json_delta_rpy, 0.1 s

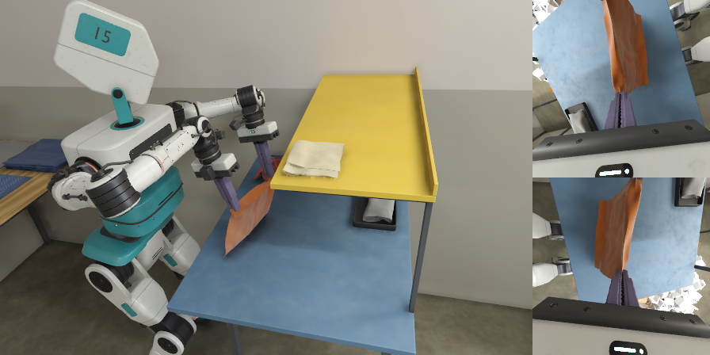R 412 -30 199, 27 6 -96, 96 -14 26, 2. L 441 172 198, 24 -11 -96, -96 14 -25, 2. Base. Camera 887 -815 841, -36 77 -52, 92 37 -9

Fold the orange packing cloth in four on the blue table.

{"right": {"position": {"x": 6.3, "y": -0.1, "z": 8.4}, "rotation": {"roll": -0.7, "pitch": -1.3, "yaw": 1.9}, "grip": 0.00}, "left": {"position": {"x": -0.4, "y": 1.8, "z": 8.4}, "rotation": {"roll": -0.2, "pitch": -1.0, "yaw": 1.8}, "grip": 0.00}}
